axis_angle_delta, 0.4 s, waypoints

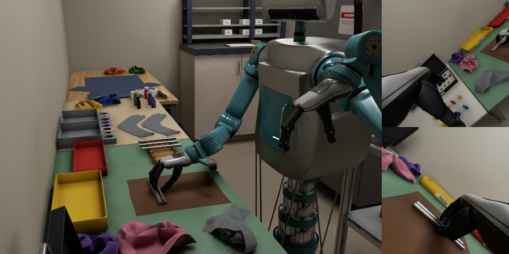R 534 0 22, 46 2 -89, 89 3 46, 15, tips 15 32 125, 21 61 125, 4 61 126. L 292 442 312, 0 0 -100, -100 0 0, 96, tips 15 12 123, 21 -106 124, 4 -106 125. Base. Camera 749 1102 589, -27 -91 -31, -96 28 0

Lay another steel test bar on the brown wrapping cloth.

right position: 0.0 0.0 0.0; gripper: 2.2; thumb: 0.0 -0.5 -0.1; index: 0.0 0.1 0.0; middle: 0.0 0.2 0.0
left position: 0.0 0.0 0.0
